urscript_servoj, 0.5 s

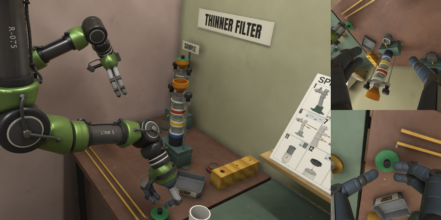R joints -5 -10 86 -42 -69 -92, 397 -263 47, 0 0 -100, -35 94 0, 24, tips 0 -22 130, 12 20 131, -12 20 131. L joints -18 -11 126 -22 -91 -95, 445 100 288, 23 -40 -89, 47 84 -26, 90, tips 0 54 146, 12 -53 147, -12 -53 147. Torso joints 827. Base. Camera -16 -846 695, 52 74 -42, 83 -55 5
servoj([-0.0809, -0.1801, 1.4954, -0.7267, -1.1967, -1.6066]) # right
rq_move(205) # right
set_thumb([0.000, -0.022, 0.130]) # right
set_index([0.012, 0.020, 0.131]) # right
set_middle([-0.012, 0.020, 0.131]) # right
servoj([-0.3155, -0.1845, 2.1967, -0.3811, -1.5884, -1.6637]) # left
rq_move(73) # left
set_thumb([0.000, 0.054, 0.146]) # left
set_index([0.012, -0.053, 0.147]) # left
set_middle([-0.012, -0.053, 0.147]) # left
set_torso([0.827])
set_base([0.000, 0.000, 0.0000])

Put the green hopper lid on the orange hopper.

servoj([-0.0839, -0.1606, 1.4301, -0.7392, -1.1644, -1.5713]) # right
rq_move(74) # left
set_base([0.000, 0.000, 0.0001])
